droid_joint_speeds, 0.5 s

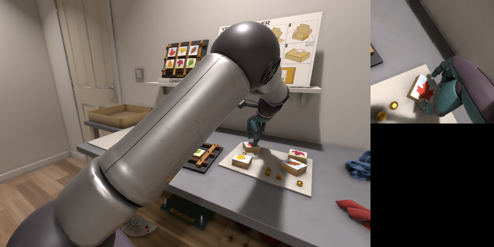R joints 24 49 32 61 3 47 -48, 723 4 878, 0 0 -100, 78 62 0, 40, tips 15 9 124, 15 84 126, 7 44 74, -10 41 66, -22 39 60. Torso joints 529. Base. Camera 46 -220 1153, 71 64 -30, 67 -75 -1

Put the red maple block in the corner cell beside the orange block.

[0.01, 0.05, 0.01, 0.05, 0.00, -0.08, -0.05, 0.53, 0.000, -0.008, 0.000, 0.000, 0.008, 0.000, 0.000, 0.000, 0.000, 0.000, 0.000, 0.000, 0.000, 0.000, 0.000, 0.000, 0.000, 0.000, 0.000]
